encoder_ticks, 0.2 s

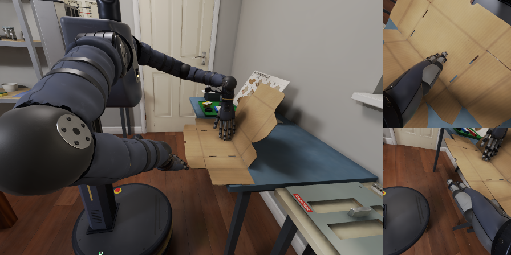R joints 5 81 -64 134 45 -22 15, 214 -199 710, -24 16 -96, 65 76 -4, 29, tips 56 104 74, 27 143 97, 4 153 102, -18 145 97, -40 123 85. L joints 67 24 -78 83 71 -84 -47, 538 103 787, 16 50 -85, 18 83 53, 32, tips 55 -104 74, 27 -145 95, 5 -156 98, -18 -145 97, -40 -125 83. Torso joints 633. Base. Camera 209 -732 1182, 17 88 -44, 98 -16 6
2108,2975,1315,3572,2562,1799,2215,29,56,104,74,27,143,97,4,153,102,-18,145,97,-40,123,85,2812,2316,1158,2994,2856,1090,1518,32,55,-104,74,27,-145,95,5,-156,98,-18,-145,97,-40,-125,83,633,0,0,2048

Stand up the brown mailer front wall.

2121,2862,1332,3560,2501,1696,2266,30,55,104,74,27,143,97,4,153,102,-18,145,97,-40,123,85,2812,2310,1149,2987,2848,1085,1520,31,55,-104,75,27,-145,96,5,-153,102,-18,-145,97,-40,-124,84,633,0,0,2048
